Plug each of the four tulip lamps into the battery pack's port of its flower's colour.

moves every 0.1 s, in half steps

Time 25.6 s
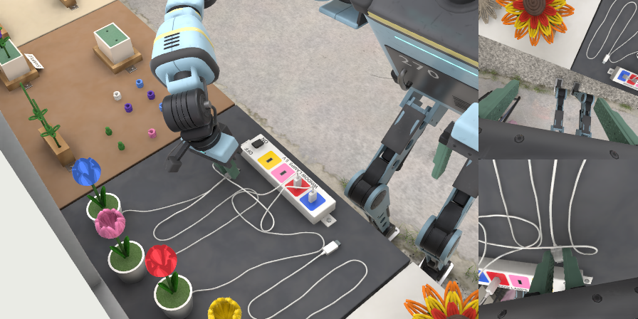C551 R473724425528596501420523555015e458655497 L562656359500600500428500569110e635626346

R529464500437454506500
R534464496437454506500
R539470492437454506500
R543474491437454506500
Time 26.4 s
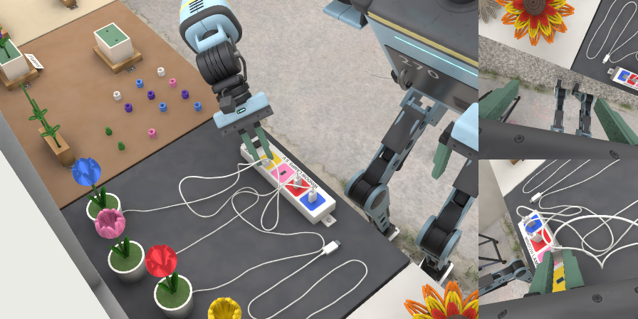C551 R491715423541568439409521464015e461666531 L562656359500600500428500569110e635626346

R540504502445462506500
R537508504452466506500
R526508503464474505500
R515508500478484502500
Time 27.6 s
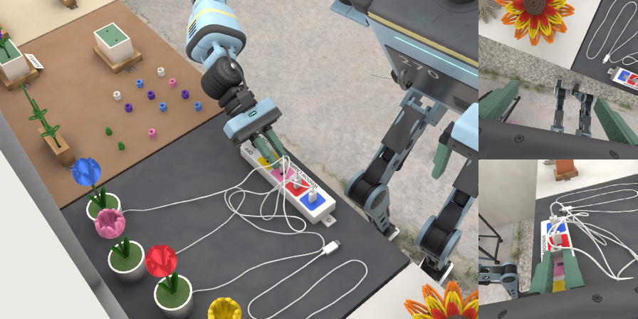C551 R498718423554547430421500438015e464675537 L562656359500600500428500569110e635626346

R501520502
R500518500
R500518500
R500518500
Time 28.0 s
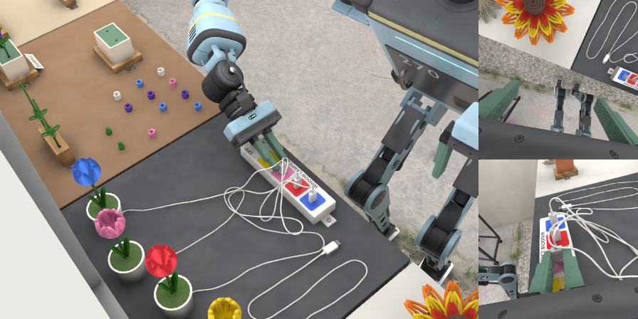C551 R498720424555545430421500438015e464676537 L563656359500600500428500569110e635626346

R500518500
R500520500
hold
R502520499
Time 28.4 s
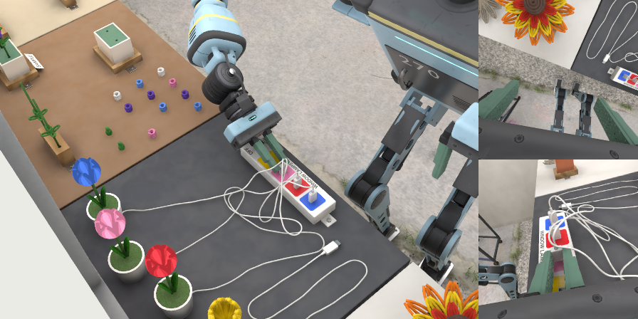C551 R498721424555545430421500438015e464677537 L563656359500600500428500569110e635626346

hold
R500516500
hold
hold
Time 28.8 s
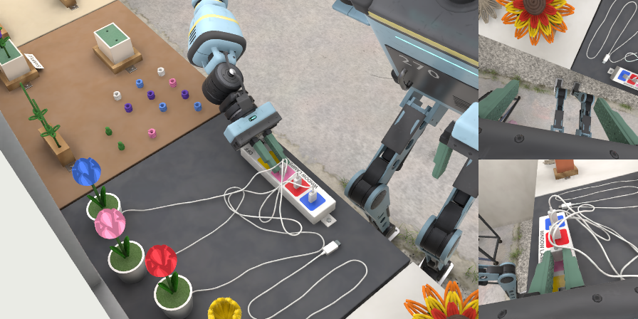C551 R498721424555545430421499438015e464677537 L563656359500600500428500569110e635626346

R500502500502500501500
R500504500502500501512
R500504500502500501500
R502500499
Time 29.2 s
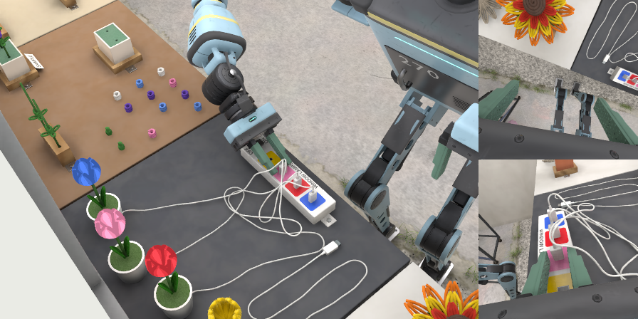C551 R498722424554546430421500439027e464677537 L562656359500600500428500569110e635626346

hold
hold
hold
R496492507
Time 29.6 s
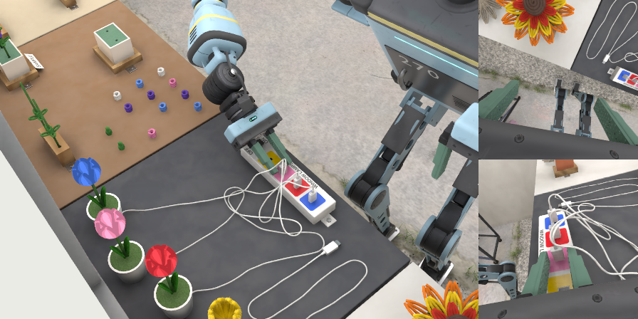C551 R498721424554547430421500438027e464677536 L562656359500600500428500569110e635626346

R489484514502502499500
R484470517510506499500
R482456516518512499500
R488448510526518496500
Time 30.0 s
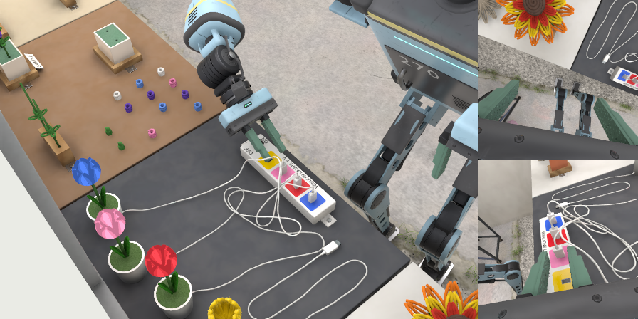C551 R495715427551551431418505443027e465672541 L562656359500600500428500569110e635626346

R492444502532522495500
R496448495536526495500
R504460484540530494500
R509468474542532494500
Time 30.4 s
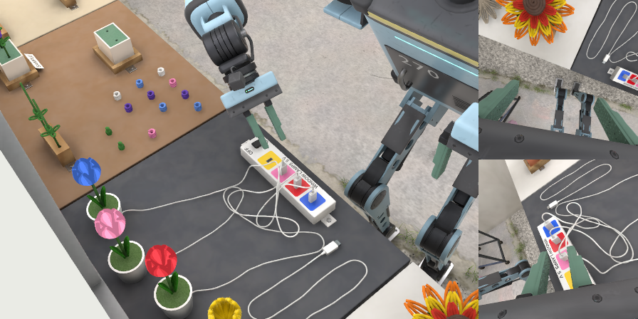C551 R495703425539570440409523467027e463666536 L562656359500600500428500569110e635626346

R516478462546534494500e472458408
R526492448552538493500e475448374
R533504436558542493500
R537514428560544492500
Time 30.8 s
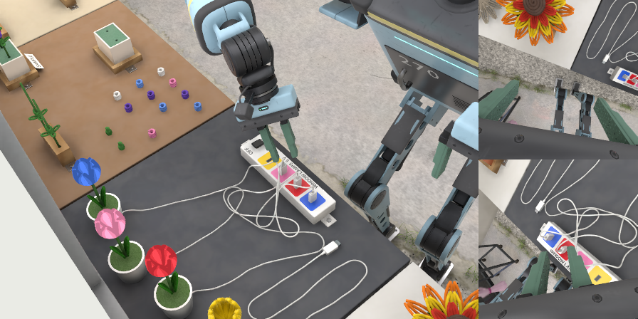C551 R501702413529588463406534506027e458656510 L562656359500600500428500569110e635626346

R538518426558544493500
R541516427558544493500
R543514427559544495500
R543514427559544495500e568484352
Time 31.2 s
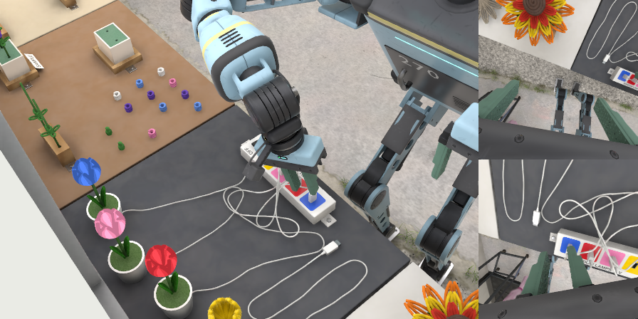C551 R510706397528596497418525551027e465649475 L562656359500600500428500569110e635626346

R542520431555542494500
R538530439548538494500
R531540451541530496500
R523544464530524497500
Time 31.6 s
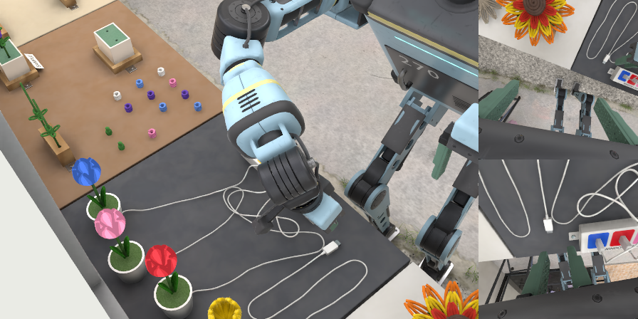C551 R518712385535591523435506576027e481653449 L562656359500600500428500569110e635626346

R516540476520518498500
R508530485512510498500
R504520493506504500500
hold
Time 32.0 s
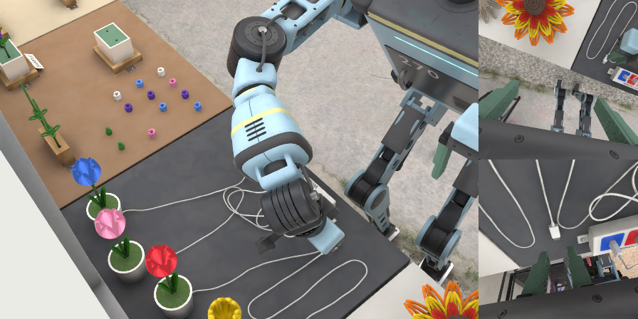C551 R520718382537588529440499580027e488659442 L562656359500600500428500569110e635626346

hold
hold
hold
R507514504499502498494
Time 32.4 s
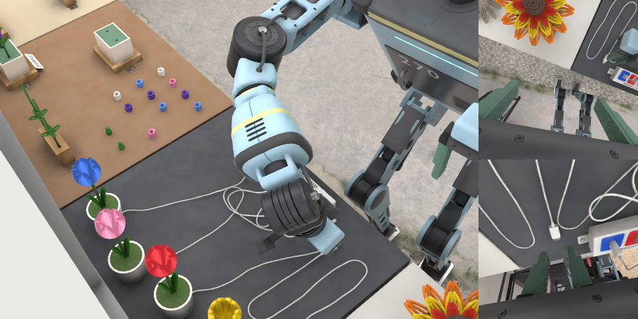C551 R520719382537588528441499580027e488659442 L562656359500600500428500569110e635626346

R515528508499504498500
R519542513500504500500
R521546515498504501500
R513542509499504498500
